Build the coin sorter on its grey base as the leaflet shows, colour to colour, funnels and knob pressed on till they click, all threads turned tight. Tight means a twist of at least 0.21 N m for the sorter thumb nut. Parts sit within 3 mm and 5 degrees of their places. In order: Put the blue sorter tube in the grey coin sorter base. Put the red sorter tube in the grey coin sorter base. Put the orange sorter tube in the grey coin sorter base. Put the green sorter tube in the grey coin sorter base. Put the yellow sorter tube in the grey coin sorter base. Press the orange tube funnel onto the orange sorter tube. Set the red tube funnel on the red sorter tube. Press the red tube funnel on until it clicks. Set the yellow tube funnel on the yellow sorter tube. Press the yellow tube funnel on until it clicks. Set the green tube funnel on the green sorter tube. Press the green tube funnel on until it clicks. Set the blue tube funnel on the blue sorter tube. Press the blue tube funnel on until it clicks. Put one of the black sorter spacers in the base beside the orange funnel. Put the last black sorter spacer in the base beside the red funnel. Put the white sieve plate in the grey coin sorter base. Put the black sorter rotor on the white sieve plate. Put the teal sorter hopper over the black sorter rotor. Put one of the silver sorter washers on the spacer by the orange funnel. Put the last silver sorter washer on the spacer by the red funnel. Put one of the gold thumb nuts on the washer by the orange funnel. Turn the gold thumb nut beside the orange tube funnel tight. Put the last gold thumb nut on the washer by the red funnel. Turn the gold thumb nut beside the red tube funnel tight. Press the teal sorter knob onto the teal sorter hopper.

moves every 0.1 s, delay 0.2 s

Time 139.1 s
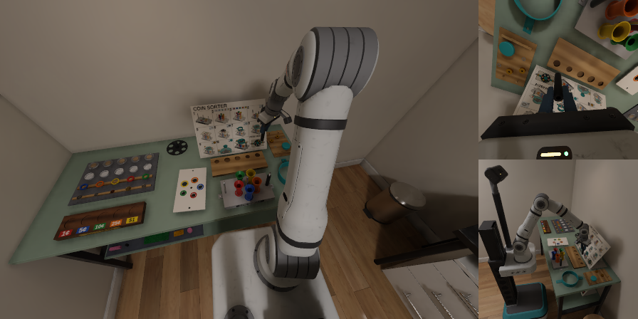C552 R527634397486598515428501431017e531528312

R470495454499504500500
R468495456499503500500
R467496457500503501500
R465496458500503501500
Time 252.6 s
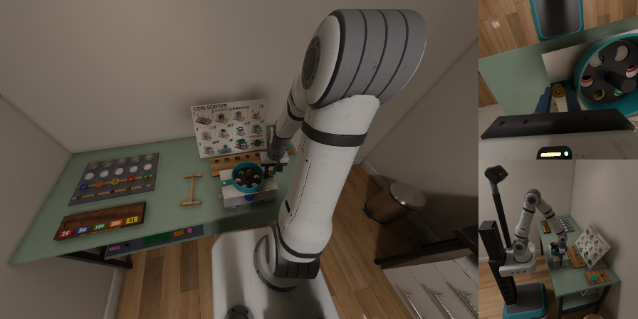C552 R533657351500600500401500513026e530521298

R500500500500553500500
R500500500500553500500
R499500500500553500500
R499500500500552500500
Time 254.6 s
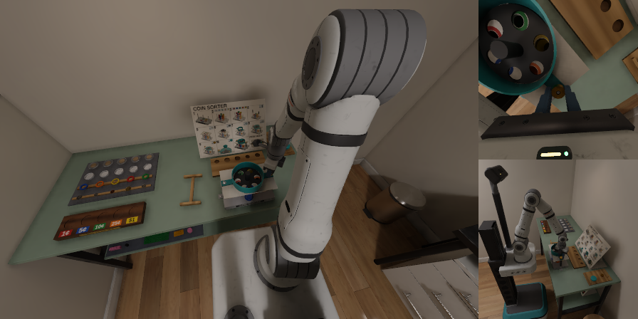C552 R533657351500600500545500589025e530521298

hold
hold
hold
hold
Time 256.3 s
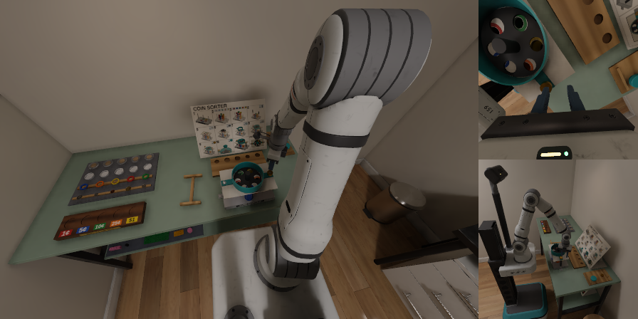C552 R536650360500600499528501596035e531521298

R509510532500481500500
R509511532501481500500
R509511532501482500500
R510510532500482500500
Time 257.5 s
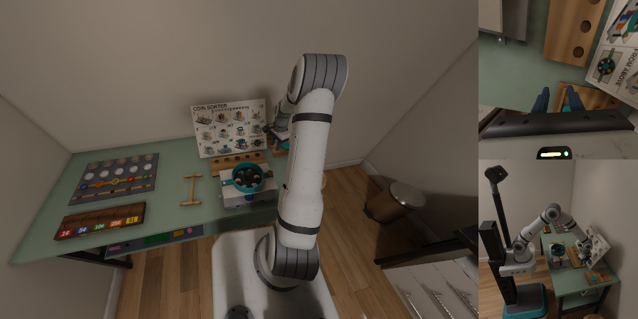C552 R548664401500600499447501585035e538542332

R509510532500482500500
R509511532501481500500
R509510532501481500500
R509510532501481500500
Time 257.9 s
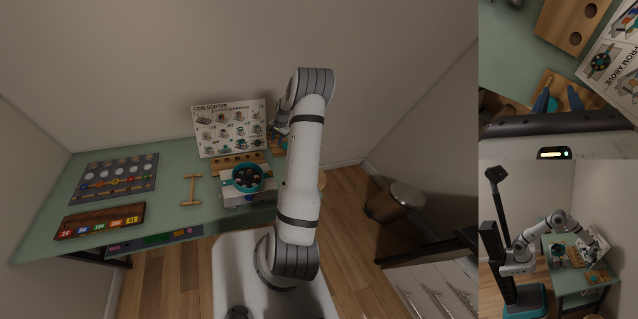C552 R553669417500600499423501564035e540554343

R509511531500482500500
R510511531500482500500
R509510531500482500500
R509509529501483500500
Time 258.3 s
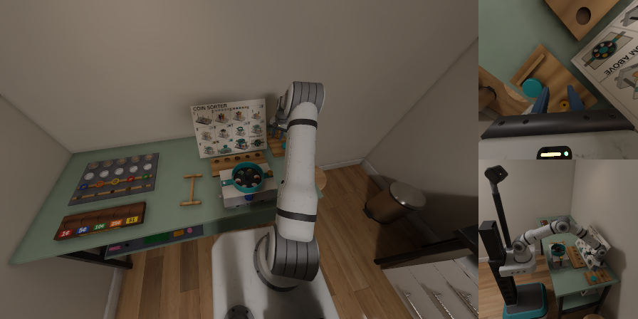C552 R556673428500600499410501544035e542564350

R508508526501486500500
R507507522501489500500
R505506516500493500500
R503503510500496500500
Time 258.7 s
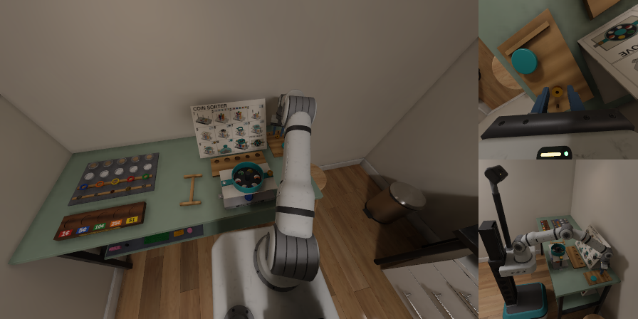C552 R560677441500600499402500520035e545581358

R501501505
hold
hold
hold
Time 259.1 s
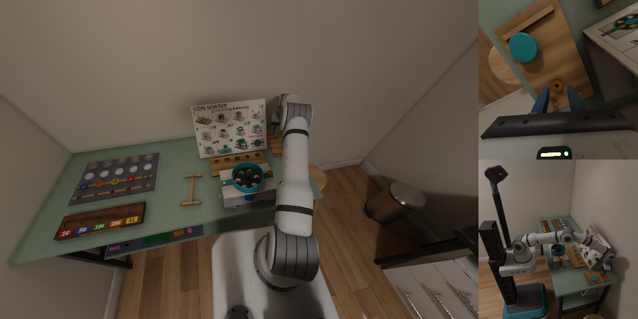C552 R561678444500600499401500516035e545586359

hold
R501503500
R501507500
R501512499
R501514499
R501512499
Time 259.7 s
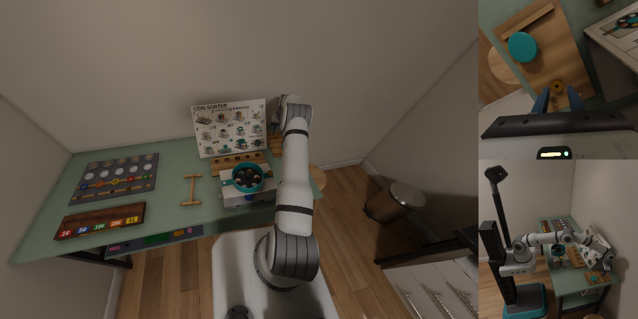C552 R561680444500600499401500516035e545587360

R500508500
hold
R500501500
hold
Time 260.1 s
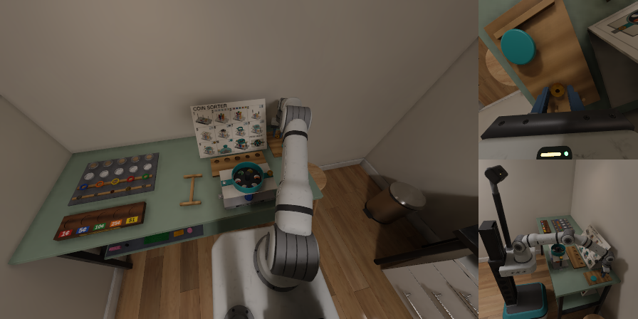C552 R561685444500600499401500516035e545589360

hold
R500499500500501500483
hold
hold
hold
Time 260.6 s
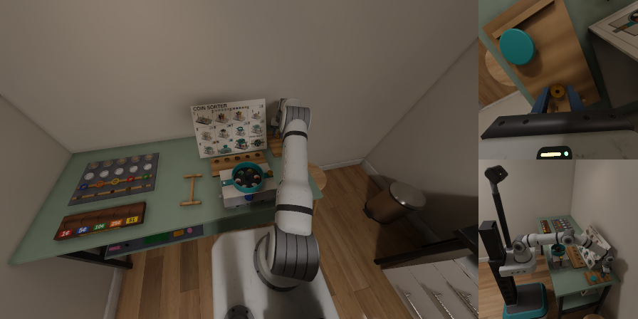C552 R562685444500600499401500517035e545589360

hold
hold
R500495499500499500500
R500488499500498500500
R500477500500497500500
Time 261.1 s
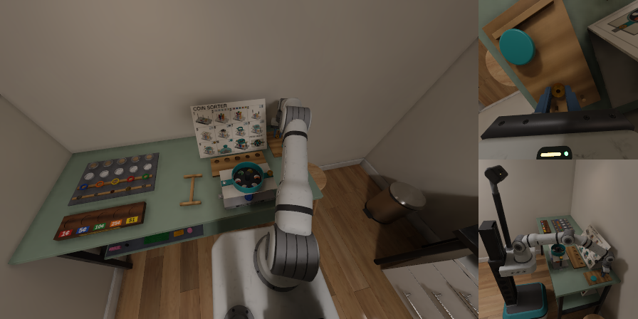C552 R561685444500600499401500517026e545589360

R499467500500495500500
R498458498500492500500
R496452494500489500500
R488456483500488500500
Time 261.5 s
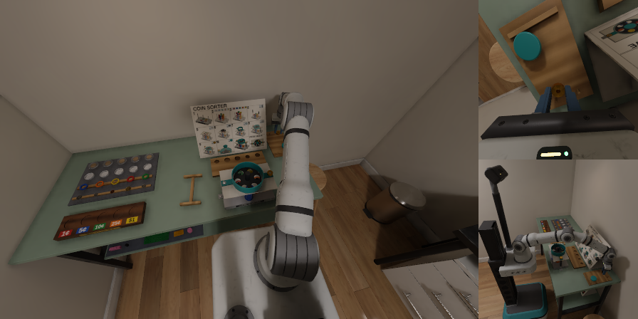C552 R561674444500600499401500511026e545584359

R479465472500488500500
R472476463500488500500
R469485459500487500500
R467491457499487500500
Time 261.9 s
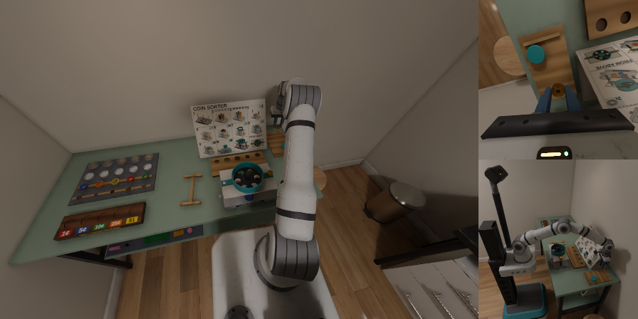C552 R555657436501600500400501493026e542567351

R466492456499487500500
R467492456499488500500
R467492456500488500500
R467493457500487500500
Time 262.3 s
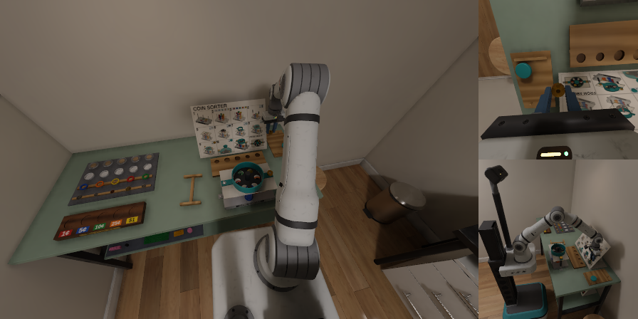C552 R539652415501600500404501472026e533545336

R467493457499487500500
R467492457499487501500
R467492457499487501500
R466492456499488500500
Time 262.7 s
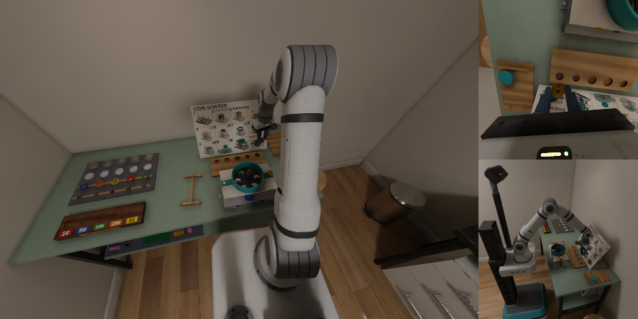C552 R524650396501600500411501454026e526534322

R466493457500488500500
R467493457500487500500
R468492456499487500500
R467492456499487500500
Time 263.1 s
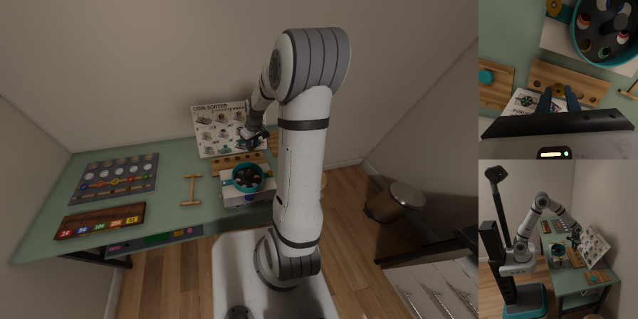C552 R510646378501600500422501438026e521526309

R466493457500488501500
R467493457500488501500
R467493457499487500500
R467495458499488500500
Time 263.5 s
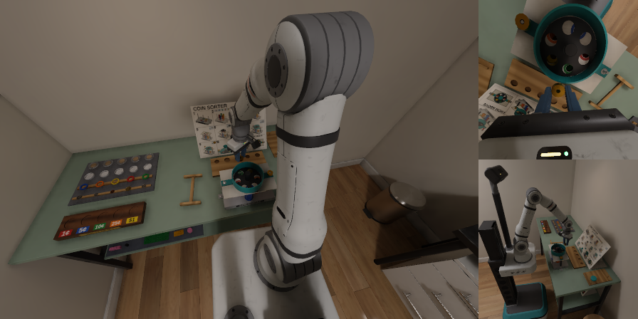C552 R495643359501600501435501424026e518521295

R469499461499489501500
R476507469499491501500
R483513478500494500500
R490514489500496500500
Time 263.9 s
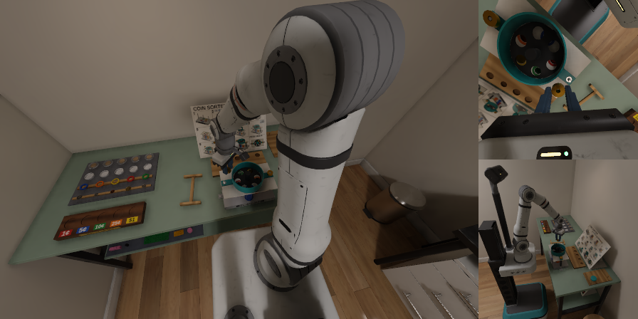C552 R483643343501600500448500415026e516519287

R496510496
R500506499
R500503500
hold
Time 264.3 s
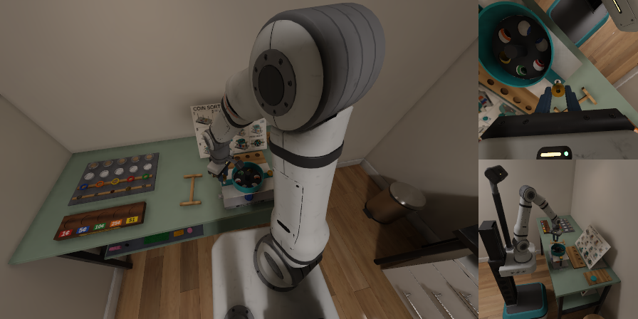C552 R480648340501600500451500413026e514520288

hold
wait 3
R500500501
R500502502
R500505501
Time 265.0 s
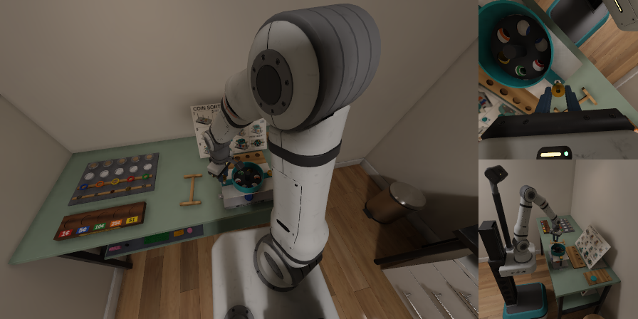C552 R480648340501600500451500413026e513520288

R500506500
R500505500
R500505500
R500505500
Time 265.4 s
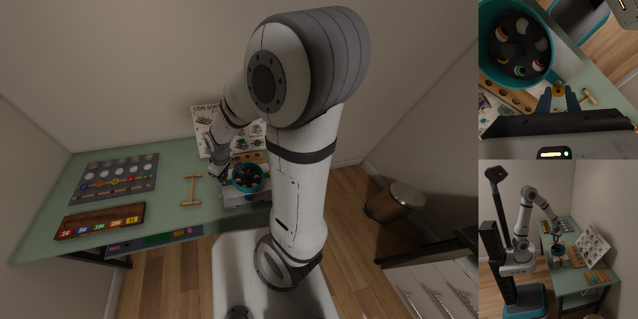C552 R480651340501600500451500413026e512520290

R500504500
R500504500
R500504500
R500505500
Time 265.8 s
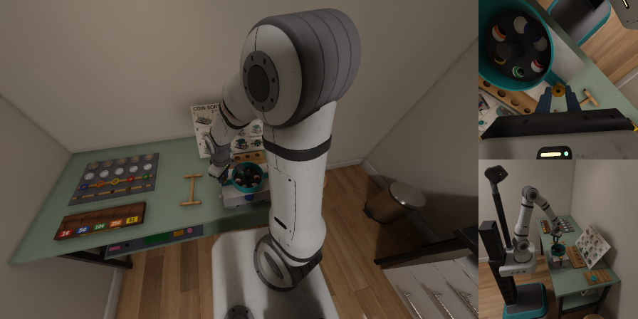C552 R480652340501600500451500413026e512521291

R500504500
R500504500
hold
R500502501500499500504
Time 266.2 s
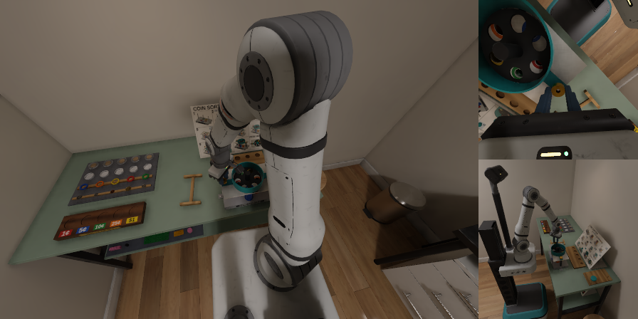C552 R480655340501600500451500413026e510522293

hold
R500502501500500500500
hold
hold
hold
